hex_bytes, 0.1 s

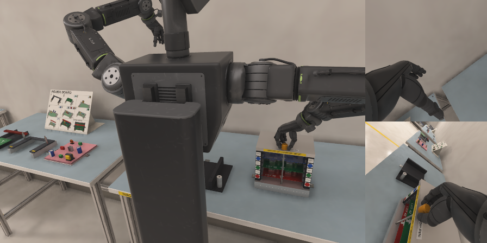R 346 495 810, -3 100 3, -75 -4 66, 19, tips 13 23 104, 18 54 106, 4 56 106, -11 48 102, -23 50 92. L -122 122 1229, 0 100 0, -36 0 -93, 81, tips 13 10 103, 18 -89 104, 3 -89 105, -11 -90 102, -24 -88 86. Base. Camera 1559, -4 40 91, 100 9 0

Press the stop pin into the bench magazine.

800800800800800800ADB8007C380080082F7FF8008247FF800844800800831800800800800800800800000800800800800800800800800800800800800800800800800800800
